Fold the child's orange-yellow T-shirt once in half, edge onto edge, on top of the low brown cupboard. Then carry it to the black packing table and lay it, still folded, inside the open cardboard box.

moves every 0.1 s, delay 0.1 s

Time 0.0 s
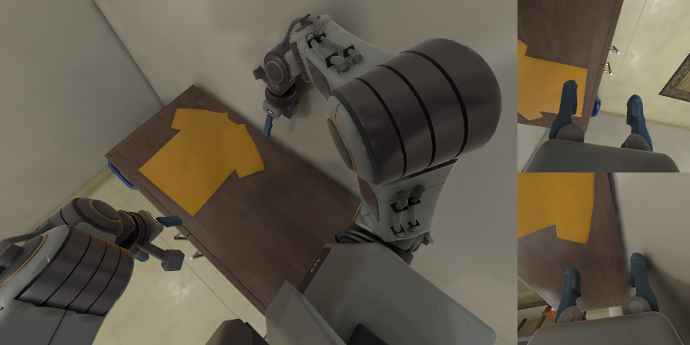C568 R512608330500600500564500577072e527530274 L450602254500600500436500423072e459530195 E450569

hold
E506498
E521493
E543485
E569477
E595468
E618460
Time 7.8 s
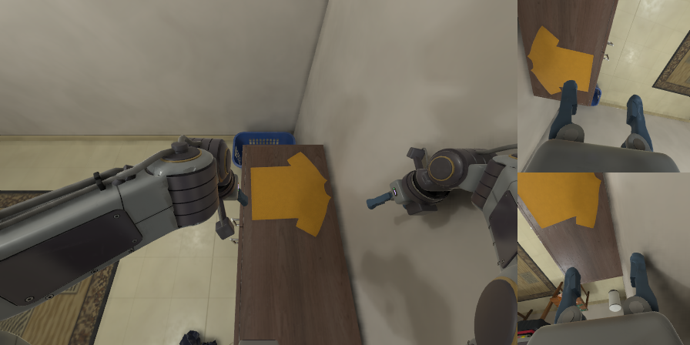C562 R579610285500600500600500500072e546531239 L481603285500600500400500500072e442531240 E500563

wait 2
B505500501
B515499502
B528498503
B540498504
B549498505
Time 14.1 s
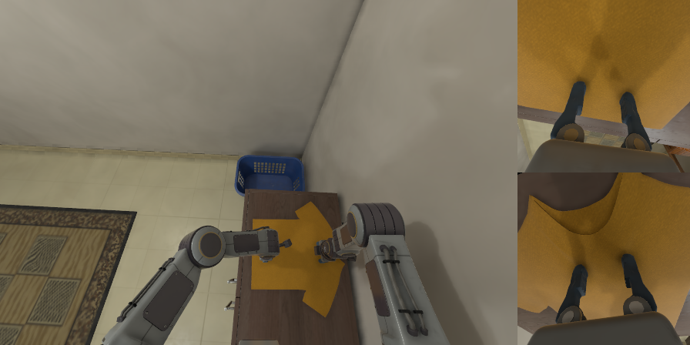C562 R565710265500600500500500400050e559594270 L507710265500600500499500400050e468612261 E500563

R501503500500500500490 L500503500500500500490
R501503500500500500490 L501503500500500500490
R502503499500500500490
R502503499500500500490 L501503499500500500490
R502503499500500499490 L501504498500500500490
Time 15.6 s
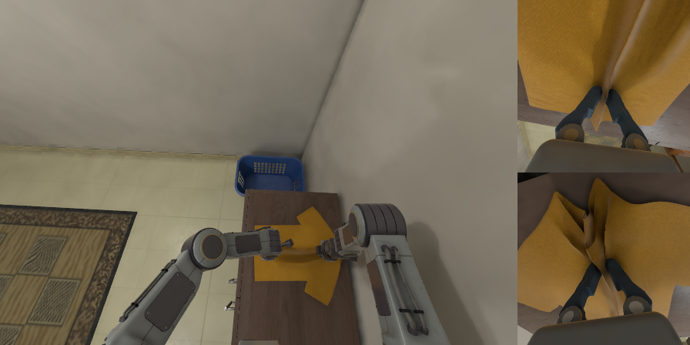C562 R566711265500600501499501400006e560595270 L509711266500600500499500400004e469614259 E500563

hold
hold
R501496501 L500496502500500500490
R501488505 L500488505
R500475511e495476502 L500475511
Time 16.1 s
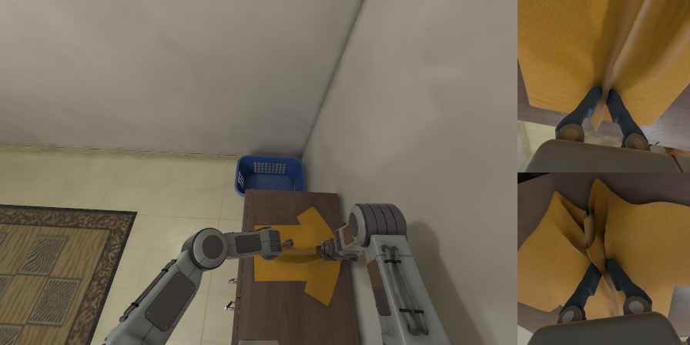C562 R566710265500600501499501400005e560593270 L509710266500600500499500400004e469613260 E500563

R499464516 L499464517500501500500
R499454520499501500500 L499454522
R500449523 L500448525499501500500
R501445528 L500445529499501500500
R501444531500501500500 L501444533
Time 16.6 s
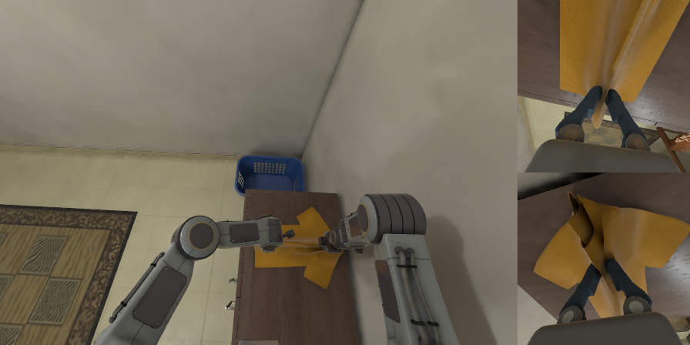C562 R566692274500600500499500400005e558575270 L509692275500600500498500400004e465599266 E500563

R501446535500502500500 L502446537500502500500
R502447537 L503447540
R502449539e495467484 L503449541
R502450538500501500500 L503450540500501500500
R502455534 L502455536
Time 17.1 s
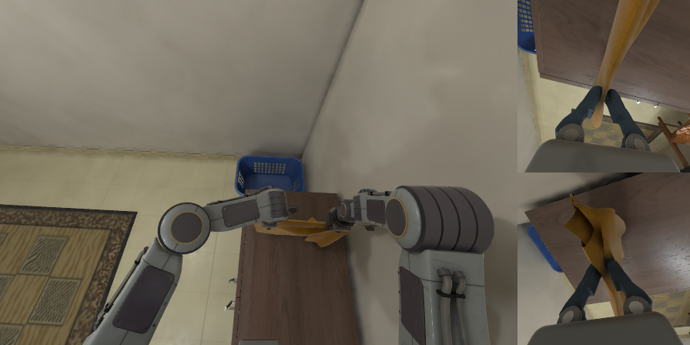C562 R567668290500600500497500400005e557556263 L510668292500600500496500400004e467584267 E500563

R503461530500502500500 L502461532500502500500
R502470523 L502471525
R501478517 L502479518
R500488509 L501488510
hold
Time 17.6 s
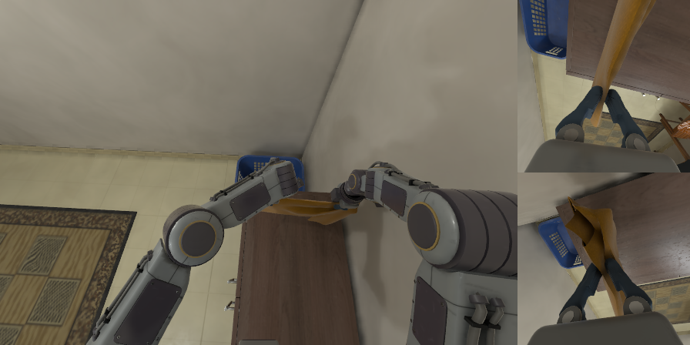C562 R568652301500600500495500400005e557551260 L510652304500600500495500400004e475579263 E500563

R500499501
hold
hold
hold
hold
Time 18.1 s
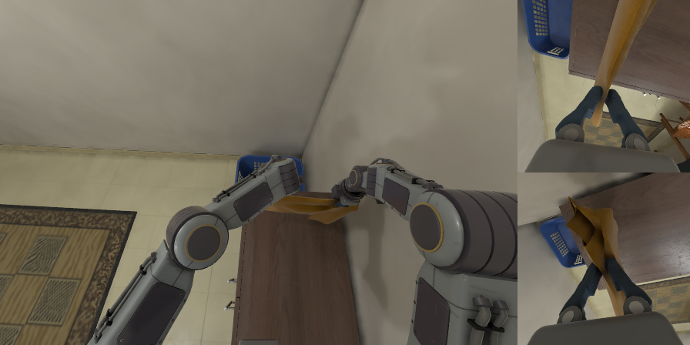C562 R568652301500600500495500400005e557550260 L510652304500600500495500400004e475579263 E500563

R500507494 L500507494
R500514487 L499514487
R499525477 L498525477
R498532469 L498532469
R498538464 L498538464
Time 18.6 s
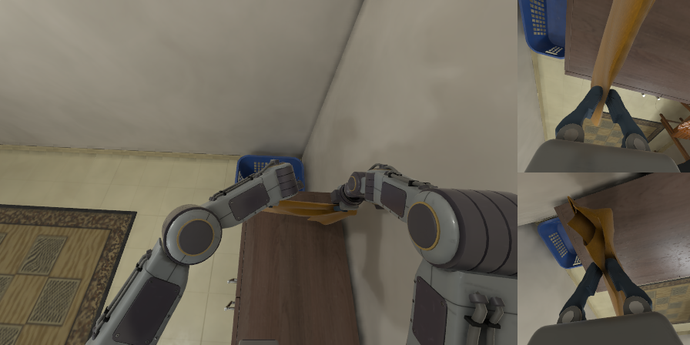C562 R567658296500600500495500400005e557553261 L510658299500600500495500400004e469581266 E500563

R498541461 L498540461
R498541460 L498541460
R498541459 L498540459
R498537457 L498538457
R498534455e497528511 L497534455
